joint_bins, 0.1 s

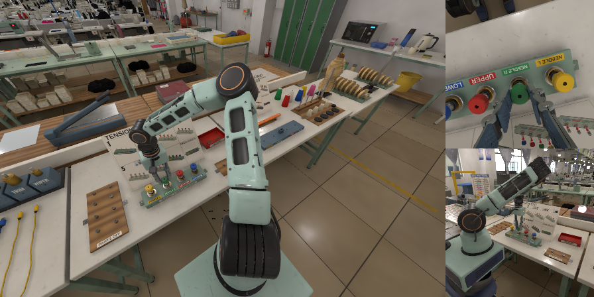R joints 38 58 67 110 -64 60 -121, 486 83 103, 1 0 -100, 1 100 0, 31. Torso joints 386. Base. Camera -13 89 724, 58 -39 -71, -56 -83 0

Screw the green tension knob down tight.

125 123 122 128 133 123 169 48 128 128 128 128
